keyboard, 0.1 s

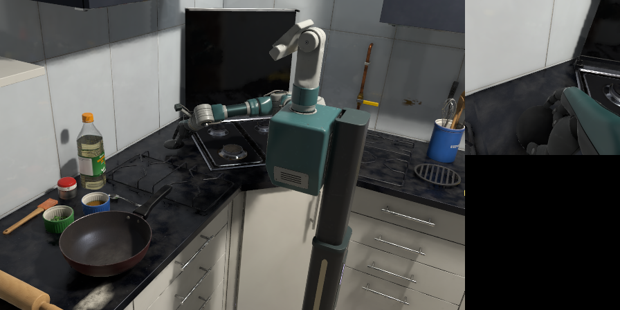R -201 802 1703, -49 87 -8, -17 0 99, 43, tips 16 11 123, 15 93 122, 6 45 63, -10 43 56, -22 41 51. Base. Camera 1751, 2 45 89, 100 -6 0

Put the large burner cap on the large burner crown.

> d19 r10 e2 x15
